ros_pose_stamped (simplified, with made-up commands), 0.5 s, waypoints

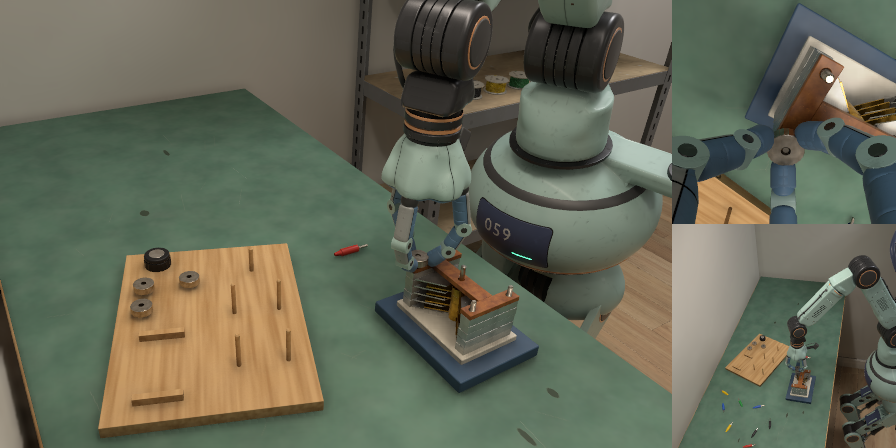R 404 85 96, 0 0 -100, 24 97 0, 17, tips 0 -16 146, 16 8 146, -14 7 146. Base. Camera 890 457 497, -59 -62 -52, -74 67 3
pose: {position: {x: 0.4038, y: 0.0851, z: 0.0964}, orientation: {x: -0.122, y: -0.993, z: -0.001, w: 0.000}}
gripper: {position: 0.0166}
thumb: {thumb_x: 0.0000, thumb_y: -0.0156, thumb_z: 0.1457}
index: {index_x: 0.0158, index_y: 0.0078, index_z: 0.1461}
middle: {middle_x: -0.0139, middle_y: 0.0073, middle_z: 0.1456}
base: {forward: 0.0000, left: 0.0000, turn_left: 0.000}

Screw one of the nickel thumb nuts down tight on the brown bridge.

pose: {position: {x: 0.4034, y: 0.0860, z: 0.0973}, orientation: {x: -0.619, y: -0.785, z: -0.001, w: 0.001}}
gripper: {position: 0.0158}
thumb: {thumb_x: 0.0000, thumb_y: 0.0085, thumb_z: 0.1307}
index: {index_x: -0.0177, index_y: -0.0097, index_z: 0.1208}
middle: {middle_x: 0.0170, middle_y: -0.0087, middle_z: 0.1226}
base: {forward: 0.0000, left: 0.0003, turn_left: 0.000}
